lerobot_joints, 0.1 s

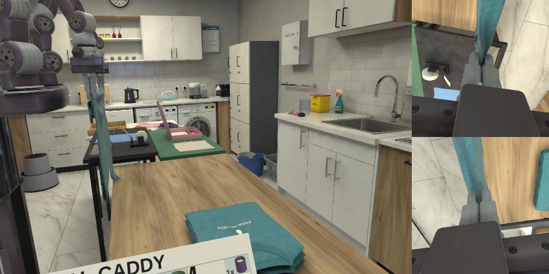R joints 25 -2 15 135 0 32 -116, 275 -290 1281, 0 0 -100, 100 1 0, 6. L joints 34 -2 19 130 0 33 -124, 269 331 1280, 0 0 -100, -100 -1 0, 6. Torso joints 986. Base. Camera 370 -1300 1346, 27 94 -22, 96 -28 -4
{"right_j1.pos": 25.4, "right_j2.pos": -2.0, "right_j3.pos": 14.9, "right_j4.pos": 134.9, "right_j5.pos": 0.4, "right_j6.pos": 32.3, "right_j7.pos": -116.4, "right_grip.pos": 6, "left_j1.pos": 34.2, "left_j2.pos": -2.0, "left_j3.pos": 18.6, "left_j4.pos": 129.8, "left_j5.pos": 0.3, "left_j6.pos": 33.3, "left_j7.pos": -124.1, "left_grip.pos": 7, "t1.pos": 986.2, "forward.pos": 0.0, "left.pos": 0.0, "turn_left.pos": 0.0}

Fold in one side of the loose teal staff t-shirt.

{"right_j1.pos": 25.6, "right_j2.pos": -3.4, "right_j3.pos": 14.1, "right_j4.pos": 135.4, "right_j5.pos": 0.2, "right_j6.pos": 34.2, "right_j7.pos": -116.5, "right_grip.pos": 8, "left_j1.pos": 35.1, "left_j2.pos": -3.3, "left_j3.pos": 17.8, "left_j4.pos": 130.3, "left_j5.pos": 0.0, "left_j6.pos": 35.0, "left_j7.pos": -124.8, "left_grip.pos": 7, "t1.pos": 986.3, "forward.pos": 0.1, "left.pos": 0.0, "turn_left.pos": 0.0}
